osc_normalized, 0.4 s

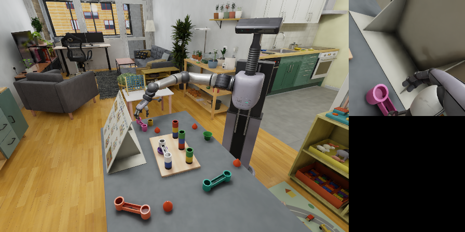R 478 -550 95, 1 1 -100, 93 -38 0, 48, tips 13 9 104, 20 70 105, 5 70 105, -8 34 55. Base. Camera 1173 123 636, -74 -46 -49, -52 85 0

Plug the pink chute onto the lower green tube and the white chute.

[-0.011, -0.110, -0.108, 0.002, 0.003, -0.101, -0.20, 0.000, 0.000, 0.000, 0.000, 0.000, 0.000, 0.000, 0.000, 0.000, 0.000, 0.000, 0.000, 0.000, 0.000, 0.000]
